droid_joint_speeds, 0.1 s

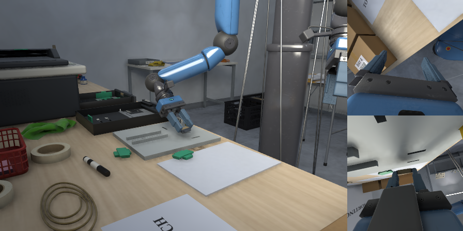R joints 48 -8 78 44 -99 59, 317 -246 56, 25 75 -61, -93 35 5, 39. L joints -3 -19 131 0 -90 105, 387 199 223, 37 -2 -93, -91 -21 -36, 94. Torso joints 789. Base. Camera 1111 216 349, -81 -52 -27, -54 84 -1

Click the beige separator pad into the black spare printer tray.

[0.51, -0.15, 0.80, -0.73, -0.38, 0.99, 0.71, -0.02, 0.01, -0.01, -0.01, -0.01, 0.01, 0.00, 0.000, 0.000, 0.000, 0.00]
